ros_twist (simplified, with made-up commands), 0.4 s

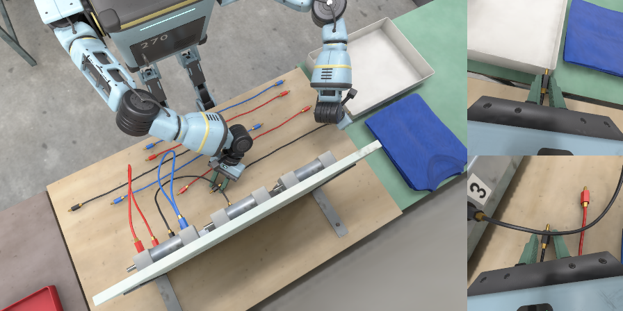R 592 -77 869, 35 -57 -74, -86 -51 0, 29. L 573 472 886, -2 67 -74, 100 4 0, 15. Base. Camera 783 -145 1853, -26 17 -95, 47 88 3

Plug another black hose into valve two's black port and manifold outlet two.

right_twist: {linear: {x: 0.001, y: -0.003, z: -0.011}, angular: {x: 0.00, y: 0.00, z: 0.00}}
right_gripper: {position: 0.029}
left_twist: {linear: {x: 0.000, y: 0.000, z: 0.000}, angular: {x: 0.00, y: 0.00, z: 0.00}}
left_gripper: {position: 0.000}
cmd_vel: {linear: {x: 0.000, y: 0.000}, angular: {z: 0.000}}
